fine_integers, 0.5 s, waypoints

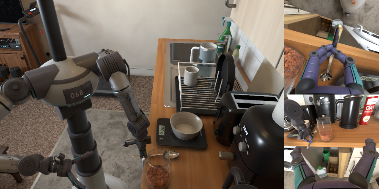R 359 -102 132, 61 77 -18, 79 -62 1, 83, tips 0 -64 87, 8 63 88, -8 63 88. L 349 124 13, 6 9 -99, -84 55 0, 0, tips 0 4 96, 8 -3 97, -8 -3 97. Camera 761 -213 698, -63 51 -59, 63 78 0
35867,-10156,13181,-18465,-9051,-15519,8320,0,-6374,8720,760,6306,8819,-760,6306,8819,34928,12355,1318,-14515,26802,746,0,0,398,9629,760,-285,9683,-760,-262,9720

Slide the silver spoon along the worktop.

35903,-10139,13167,-18469,-9050,-15513,8320,0,-6301,8719,760,6299,8827,-760,6299,8827,34976,12364,1178,-14498,26816,739,2683,0,1976,9616,760,-1815,9678,-760,-1786,9717
